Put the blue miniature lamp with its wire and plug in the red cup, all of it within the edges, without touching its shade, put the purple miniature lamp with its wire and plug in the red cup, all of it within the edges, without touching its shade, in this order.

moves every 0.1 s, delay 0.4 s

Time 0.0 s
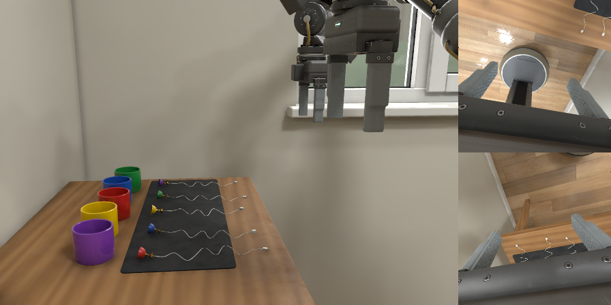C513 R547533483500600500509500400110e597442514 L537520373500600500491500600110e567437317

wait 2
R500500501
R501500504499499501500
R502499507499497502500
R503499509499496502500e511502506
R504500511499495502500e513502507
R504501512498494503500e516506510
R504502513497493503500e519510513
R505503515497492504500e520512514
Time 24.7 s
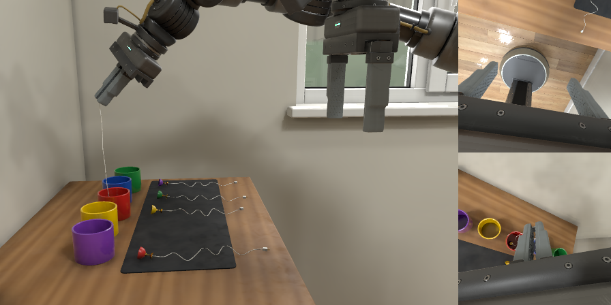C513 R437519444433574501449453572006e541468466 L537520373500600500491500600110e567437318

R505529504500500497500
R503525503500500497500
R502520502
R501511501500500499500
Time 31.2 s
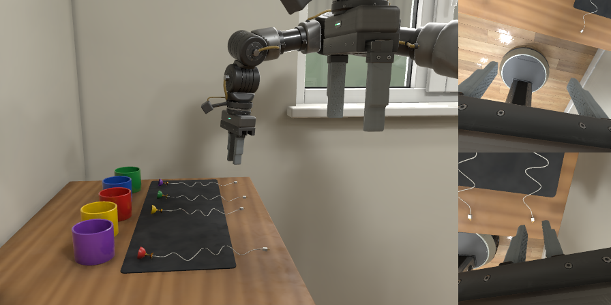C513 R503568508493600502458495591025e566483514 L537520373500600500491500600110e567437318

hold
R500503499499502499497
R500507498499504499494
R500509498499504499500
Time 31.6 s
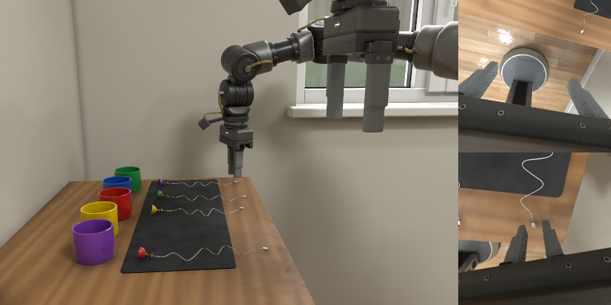C513 R504575508498600501459498591025e563487511 L537520373500600500491500600110e567437318

R500509499499504499500
R500507500
R501506500500501500500
hold
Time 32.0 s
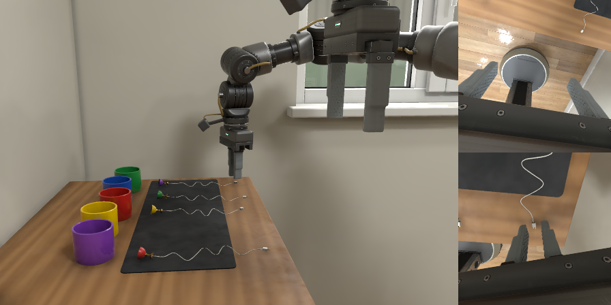C513 R504576508499600500461499592021e562488511 L537520373500600500491500600110e567437318

hold
hold
R500499499500500500488
hold
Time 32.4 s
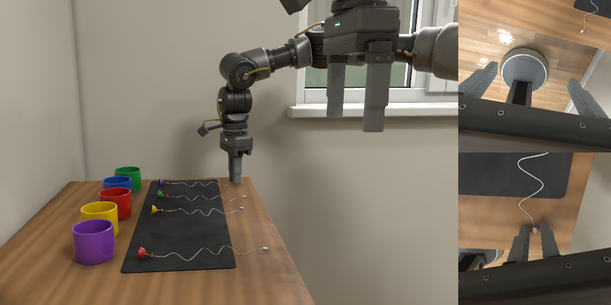C513 R504580507500600499465501594019e561490510 L537520373500600500491500600110e567437318

R500500500
R500500500
hold
hold
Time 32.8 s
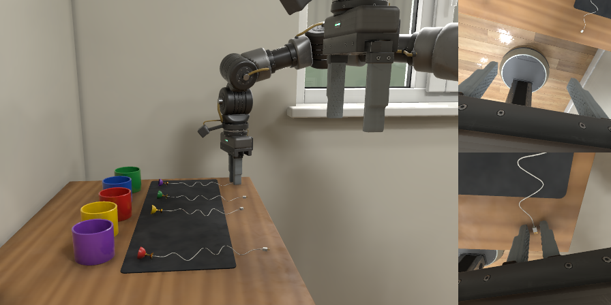C513 R504580507500600500465500594014e561490510 L537520373500600500491500600110e567437318

R499491500500500501500
R497481500501499503500
R491471501501498505500
R485465501502497507500
R479460501502496509500
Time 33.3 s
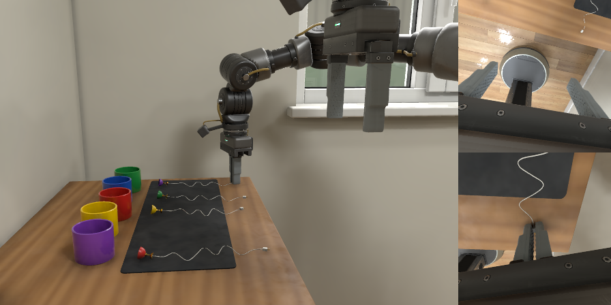C513 R504580507500600500465500594006e561490510 L537520373500600500491500600110e567437318

R474456501503495511500
R471454501503495513500e505478499
R470454500503494514500
R469454500504493515500
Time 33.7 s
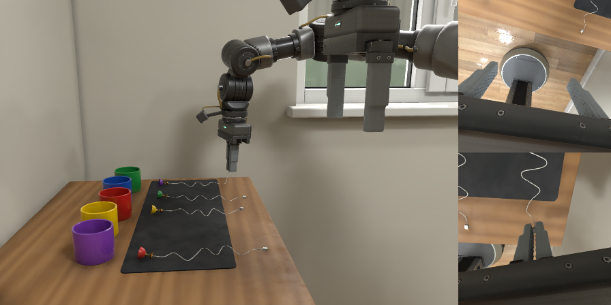C513 R500570508494600501463497593006e563485512 L537520373500600500491500600110e567437318

R468454499504493516500
R468454499504494517500
R468454498504493517500
R468454496504493517500
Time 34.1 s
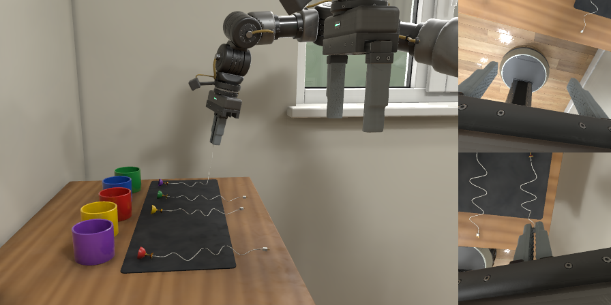C513 R490553508478598504458487590006e566476511 L537520373500600500491500600110e567437318

R468454494504493517500
R469455492503494516500
R469454490503494515500
R470454487503494514500
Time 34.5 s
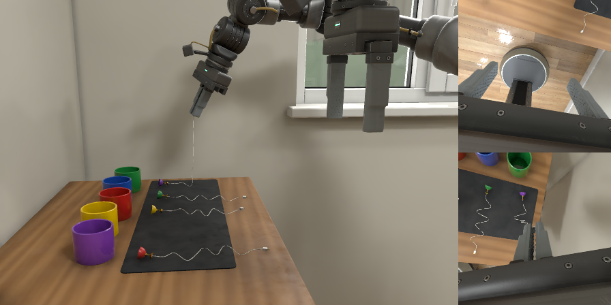C513 R477534508456590506454472585006e568471512 L537520373500600500491500600110e567437318

R472454484503495513500e495485488
R477457479503496511500
R481460476502496509500
R484465474501497506500
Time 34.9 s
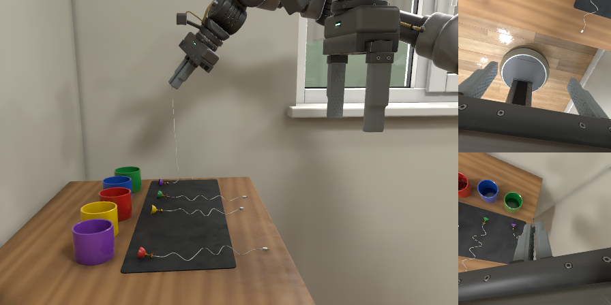C513 R462513505435576504455456578006e568467510 L537520373500600500491500600110e567437318

R486467472501498504500
R488472471
R489476470
R488481470
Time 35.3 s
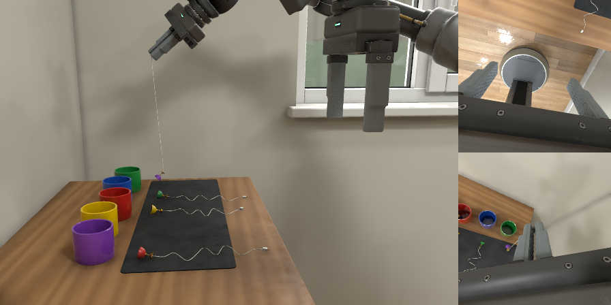C513 R452495497424564503457446573006e565461504 L537520373500600500491500600110e567437318

R488486470
R488491471
R487495470
R488498470
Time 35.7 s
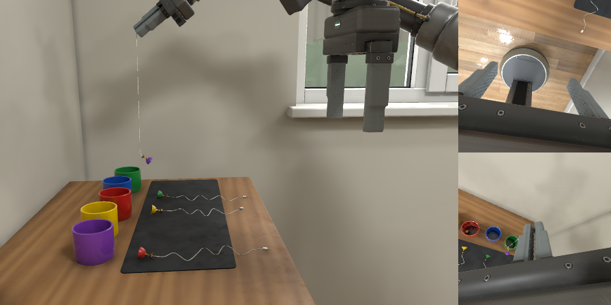C513 R447483485421562502458444571006e560455494 L537520373500600500491500600110e567437318

R489499469
R492499469500500501500
R494499470
R497499472
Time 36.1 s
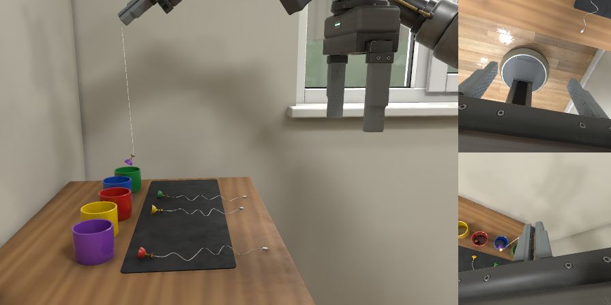C513 R441479473421562502458444571006e554452482 L537520373500600500491500600110e567437318

R499500472
R502500474
R503500476
R504499480
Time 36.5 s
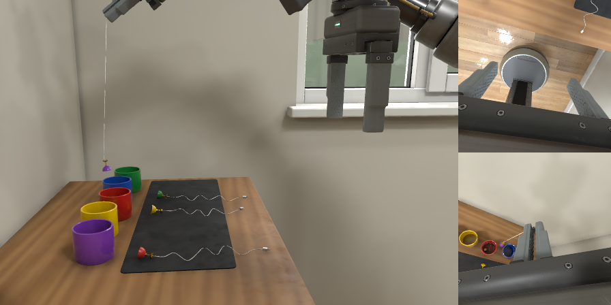C513 R438478460421561502458444571006e550452472 L537520373500600500491500600110e567437318

R504499485
R503499492
hold
hold
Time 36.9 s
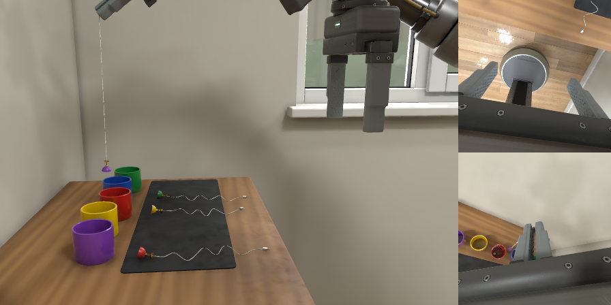C513 R438479449421561502458444571006e549451467 L537520373500600500491500600110e567437318

hold
hold
hold
hold
